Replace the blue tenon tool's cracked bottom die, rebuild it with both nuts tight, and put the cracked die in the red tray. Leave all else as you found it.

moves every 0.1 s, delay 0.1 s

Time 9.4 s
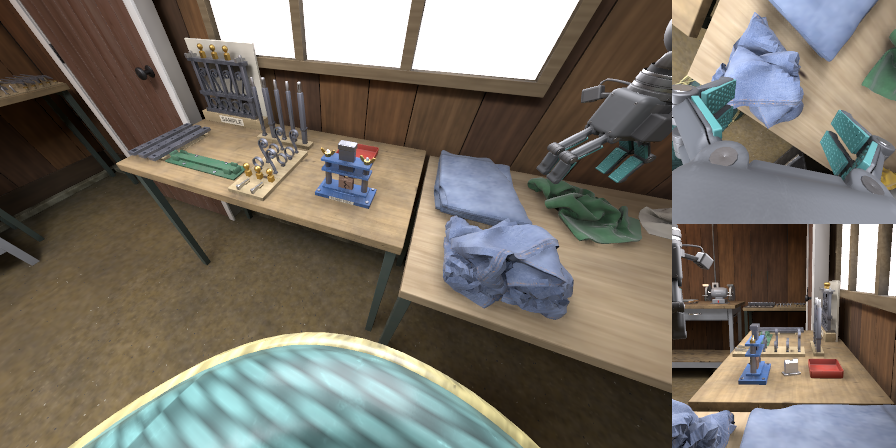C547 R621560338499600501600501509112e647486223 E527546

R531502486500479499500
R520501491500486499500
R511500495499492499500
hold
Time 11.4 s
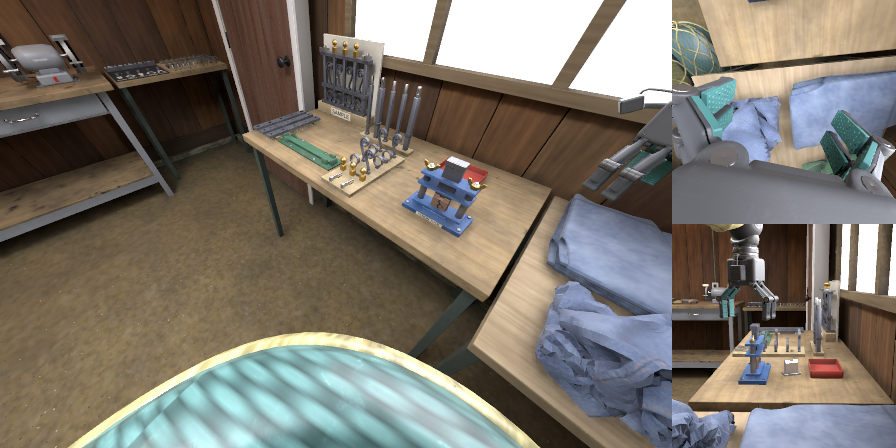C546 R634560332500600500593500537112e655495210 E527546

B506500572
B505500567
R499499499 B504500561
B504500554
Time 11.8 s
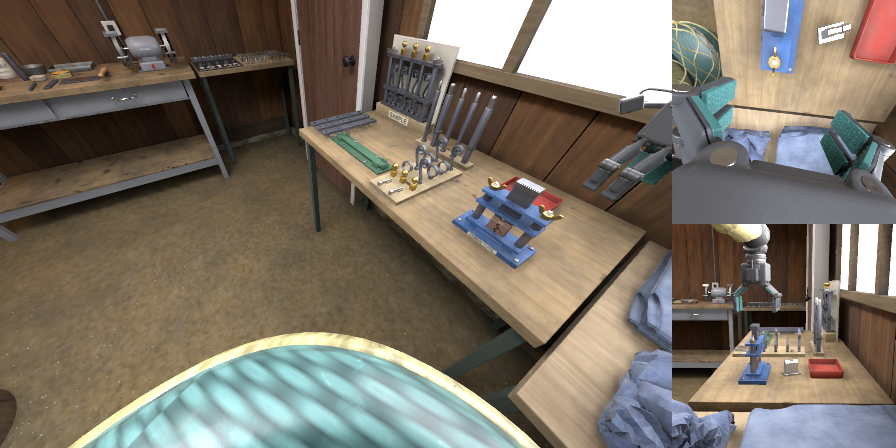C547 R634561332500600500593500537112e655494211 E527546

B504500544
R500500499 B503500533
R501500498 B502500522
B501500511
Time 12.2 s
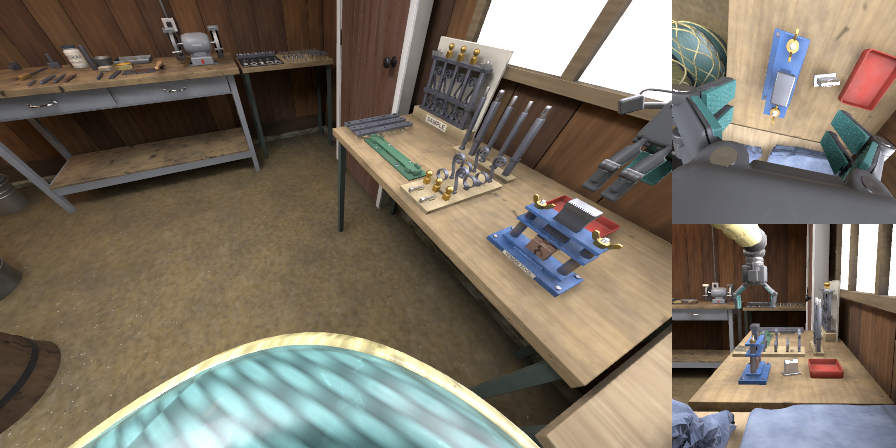C547 R634561332500600499593500537112e656494213 E527546

R501499498
hold
hold
hold
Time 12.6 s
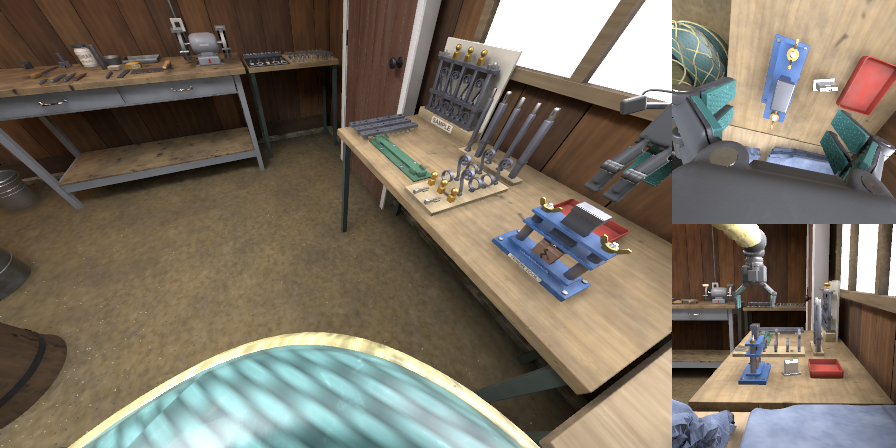C547 R634561332500600500593500537112e656495214 E527546

hold
E489499
E463497
E429494
E398491
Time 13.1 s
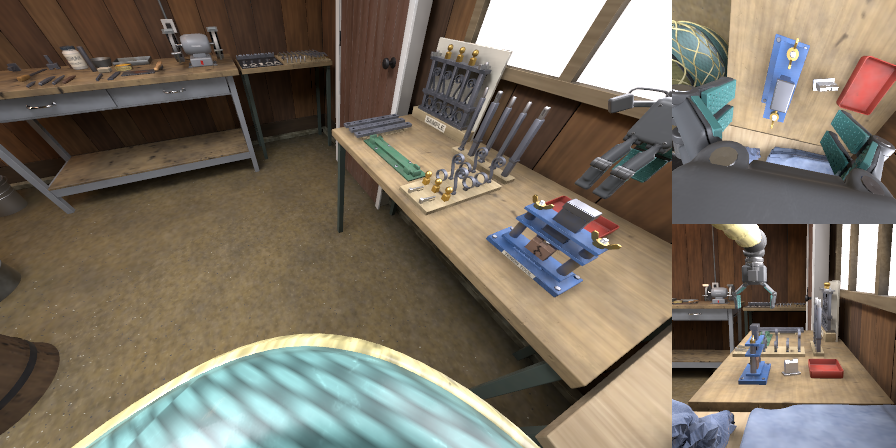C546 R629561338500600500591500542112e656495221 E525546

E377490
E371489
E382490
E407492
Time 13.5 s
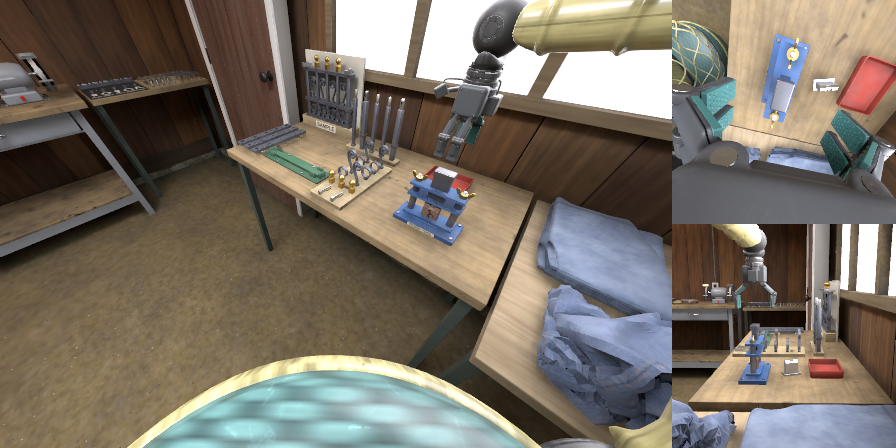C544 R564562384500600500562500579112e641496293 E497544

R499500500 E443495
hold
hold
hold
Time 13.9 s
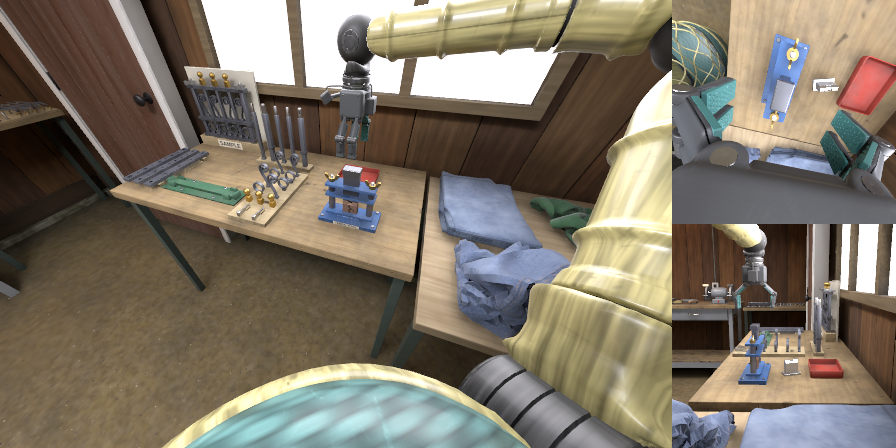C542 R511562396500600500534500594112e613496333 E479542

hold
hold
hold
R500512498500500500460
R500525497500499500460
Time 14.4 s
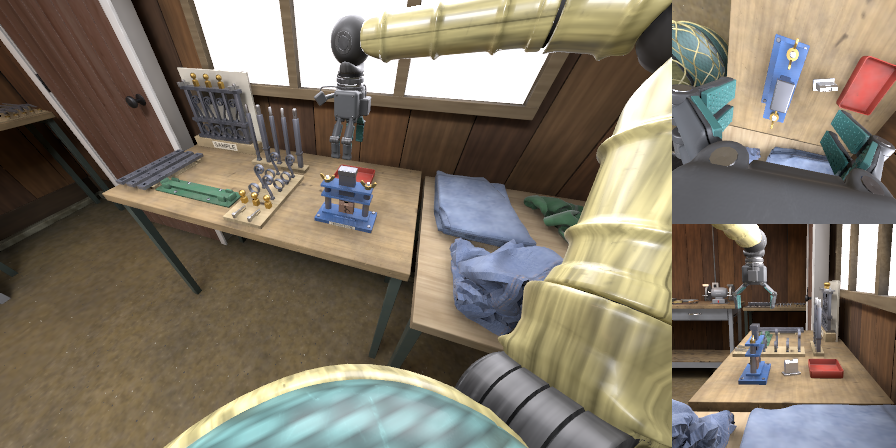C542 R509563396500600500533500594112e612496335 E479542

R500533498500499500460
R500532498500500500460e503511507
R500523498500500501482
R500514499
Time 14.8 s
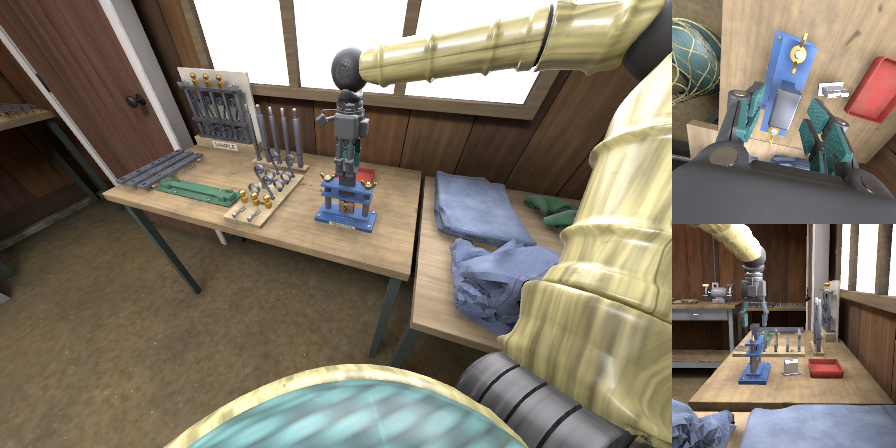C542 R509576395500600500532500595054e613500337 E479542

R499505500500500500500
R499501500
hold
R500499499500500500462
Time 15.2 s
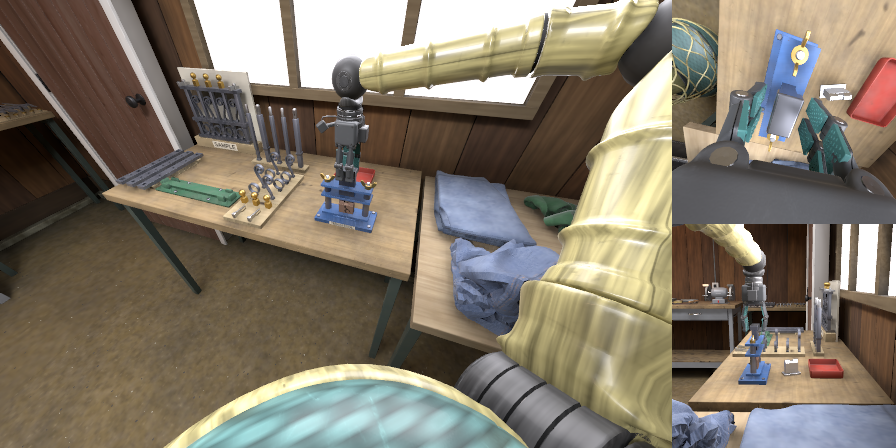C542 R509579395500600500532500595054e613501338 E479542

hold
hold
hold
R499498500
R499488500
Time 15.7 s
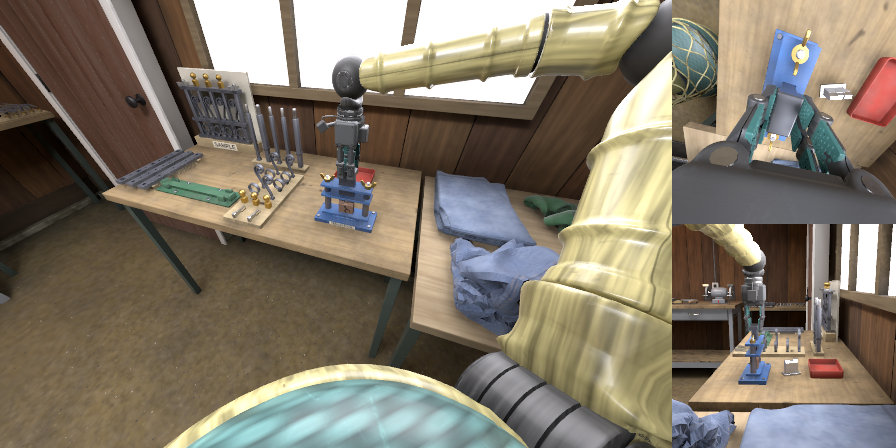C542 R509578395500600500532500595029e613501338 E479542

R499476500
R499462499e500490492
R499455498e500490492
R499462499
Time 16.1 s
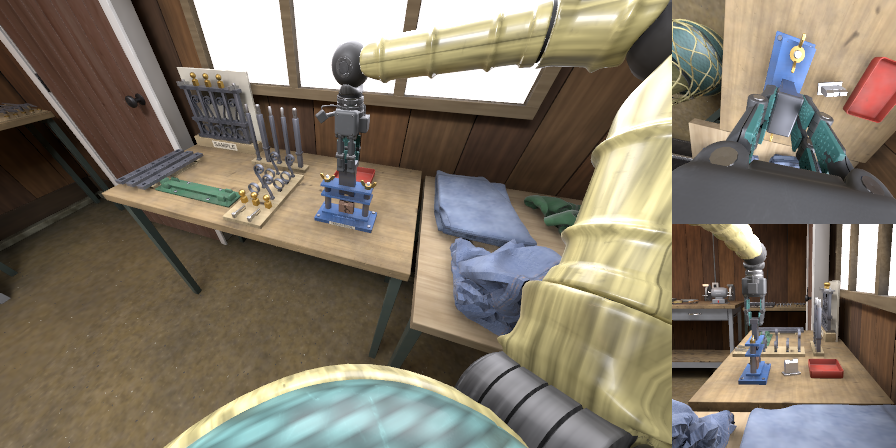C542 R509570395500600499532501595029e613499336 E479542

R500474500
R501487500
hold
R499497499
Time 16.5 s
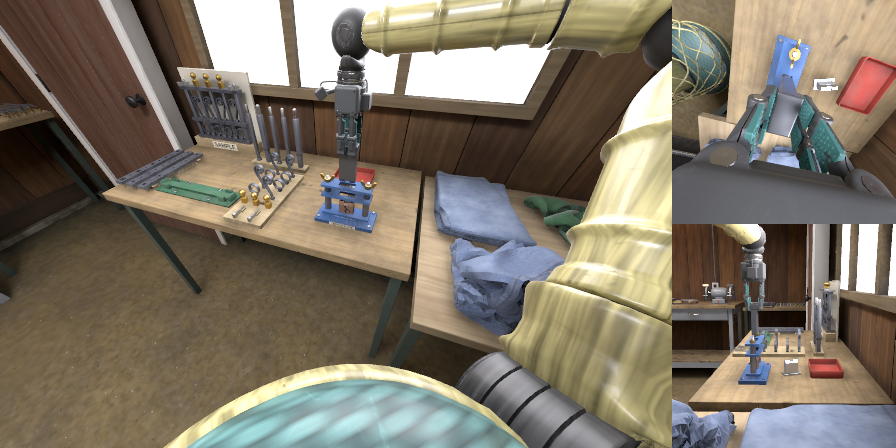C542 R510560395500600500532500595029e613496333 E479542

hold
hold
hold
R499496499
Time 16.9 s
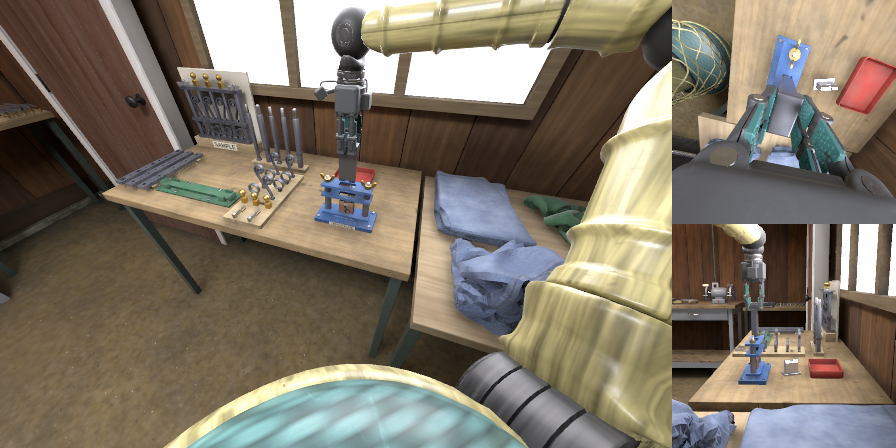C542 R509560395500600500532500595029e612496333 E479542

hold
hold
hold
R498486503
R494478510
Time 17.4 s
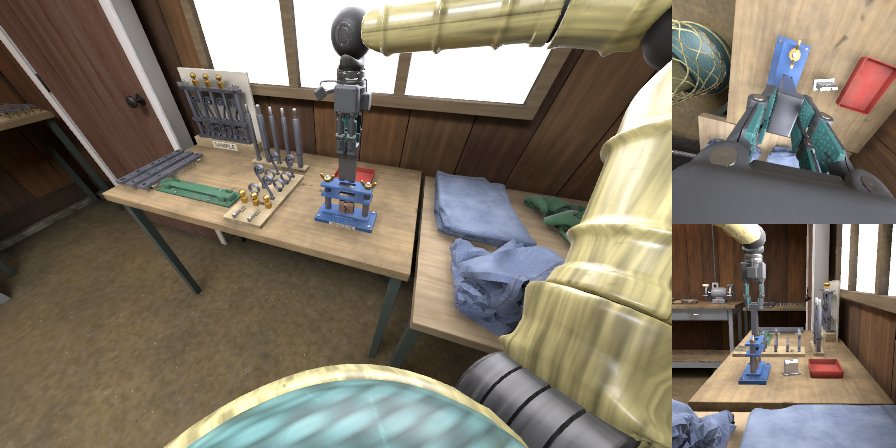C542 R509559395500600500532500595029e612496333 E479542

R486484525
R479497539e469501521
R477506548
R477508549
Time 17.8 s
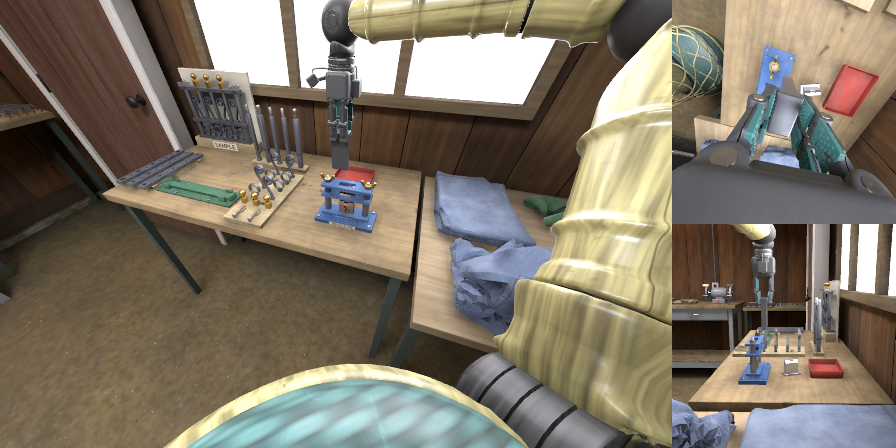C542 R503555408500600499532501595029e604494338 E479542

R477506548
R476507546e460511525
R477517543e464516525
R481529538e468518523
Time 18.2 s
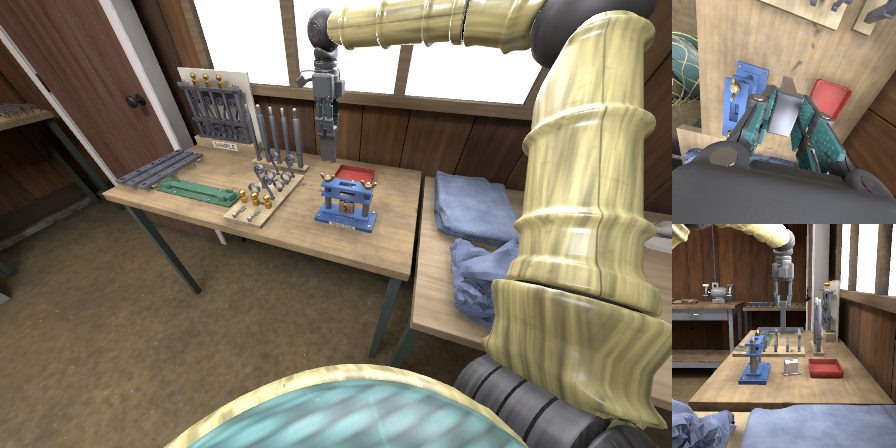C542 R493560429500600499532501595029e586497349 E479542

R488540524e481518518
R494547511e493519514
R498549502e500518511
R500547499e502517510
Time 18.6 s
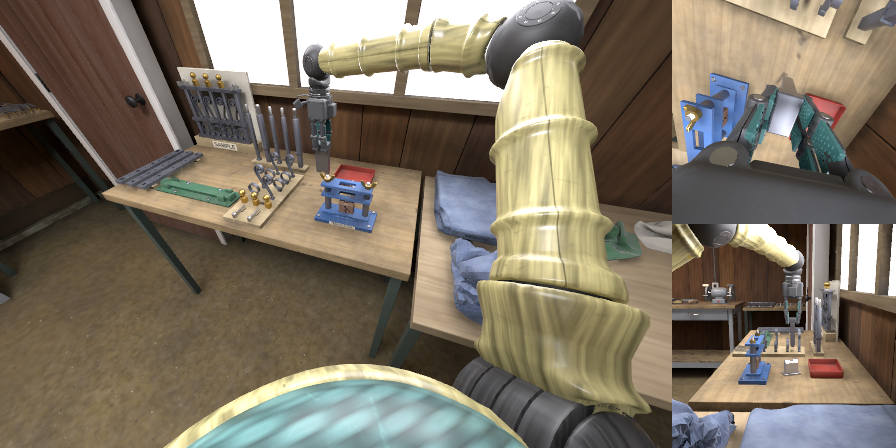C542 R488579438500600500532500595029e577505357 E479542

R500538498
R500524498
R500513498
R501507498
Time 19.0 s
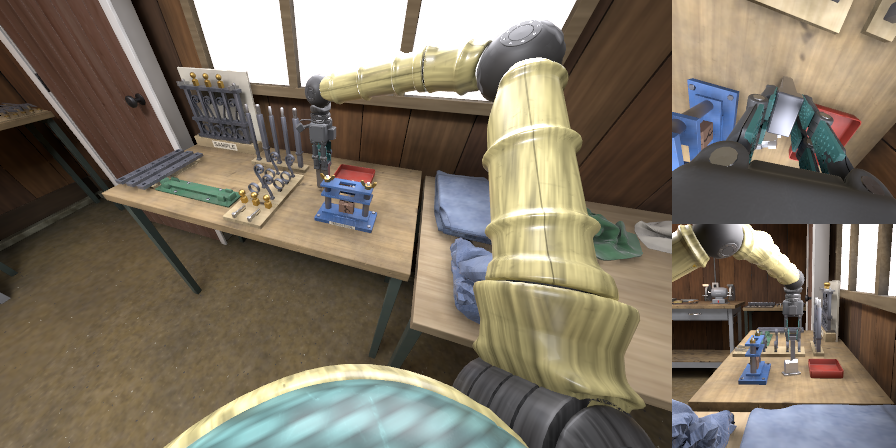C542 R488595438500600500532500595029e577511361 E479542

R501502499
hold
hold
R500496499
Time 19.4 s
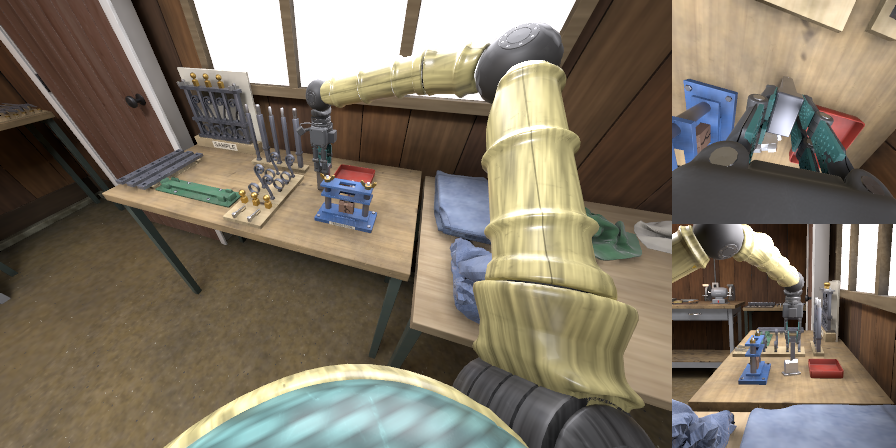C542 R489597438500600500532500595029e577512361 E479542

hold
hold
hold
R499499499500500500520
hold
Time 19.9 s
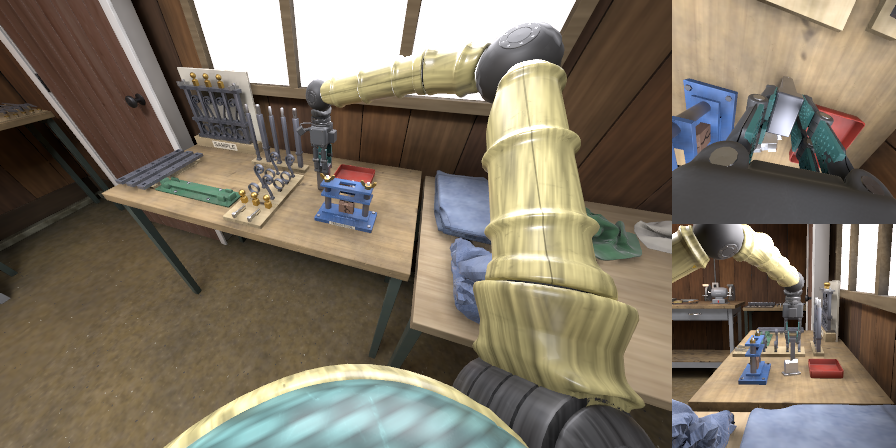C542 R489597438500600500532500595029e577512361 E479542

hold
hold
hold
R500492499
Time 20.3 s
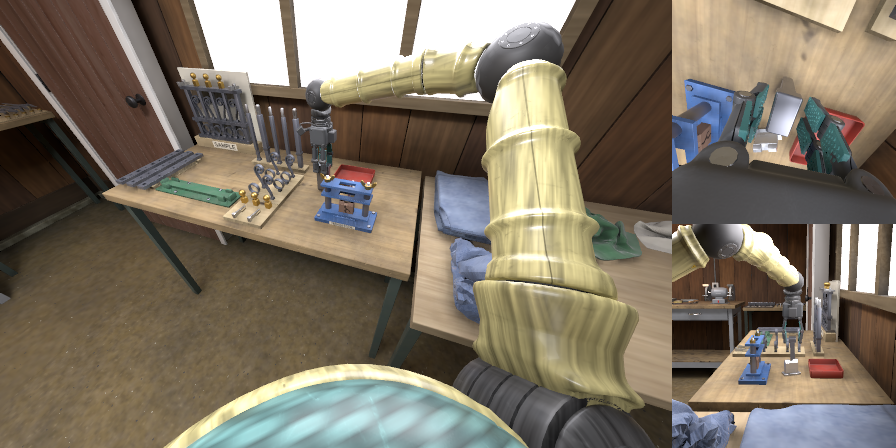C542 R489597438500600500532500595049e577512361 E479542

R499479499
R502465495501504500500
R507457489501510500500e510480485
R516462478500519500500e520478480
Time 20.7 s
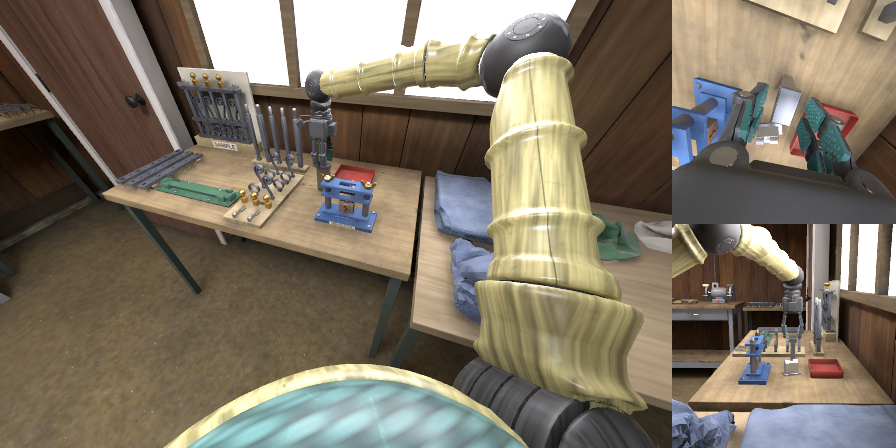C542 R489589437500600500534500594049e578508359 E479542

R524477469499529500512e527477476
R527488464500534500500e531477473
R528493462500535499500e531479472
R528494460499535499500
